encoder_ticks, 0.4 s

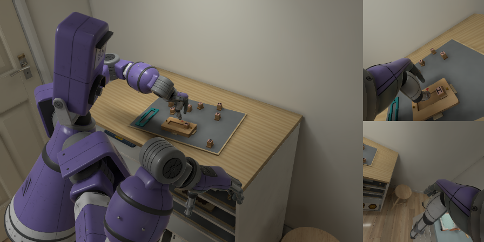R joints -49 76 129 114 102 -104 13, 292 -452 328, 0 0 -100, 100 0 0, 96, tips 15 -12 123, 21 106 124, 4 106 125, -13 107 122. L joints 114 51 -91 119 52 -98 103, 511 213 81, 0 1 -100, -80 -60 0, 16, tips 15 -25 124, 15 -69 126, 6 -44 74, -10 -40 66. Torso joints 430. Base. Camera 52 -919 961, 30 74 -60, 90 -42 -7
1491,2915,3513,3340,3208,869,2195,96,15,-12,123,21,106,124,4,106,125,-13,107,122,3349,2631,1008,3403,2636,937,3219,16,15,-25,124,15,-69,126,6,-44,74,-10,-40,66,430,0,0,2048

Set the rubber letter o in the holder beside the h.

1489,2913,3509,3342,3207,873,2195,96,15,-12,123,21,106,124,4,106,125,-13,107,122,3347,2796,999,3401,2621,1034,3109,17,15,-25,124,15,-69,126,6,-44,74,-10,-40,66,431,0,0,2048
